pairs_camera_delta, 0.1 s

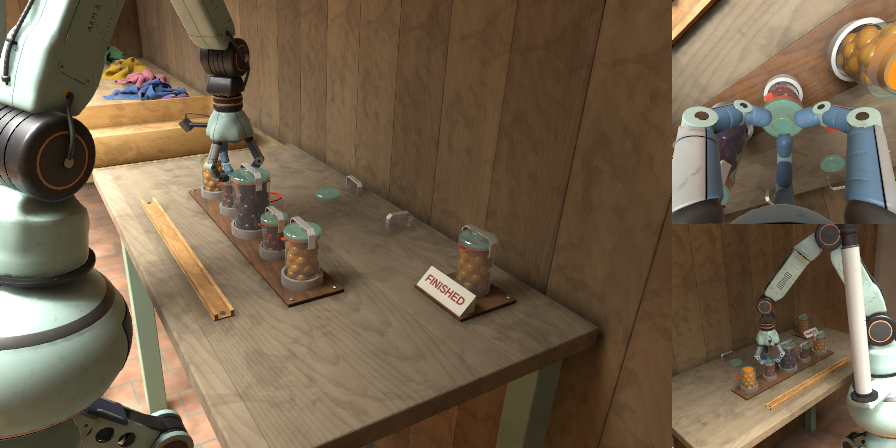R -219 -97 1181, -2 90 43, 53 -35 77, 25, tips 0 -23 131, 17 10 131, -16 10 131. Base. Camera 491, 2 -91 -42

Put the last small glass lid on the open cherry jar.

position x=+0 y=-9 z=-4 rotation rx=+0.0 ry=-0.2 rz=-0.1 grip=+3 thumb thumb_x=+0 thumb_y=-1 thumb_z=+0 index index_x=+1 index_y=+1 index_z=+0 middle middle_x=+0 middle_y=+0 middle_z=+0
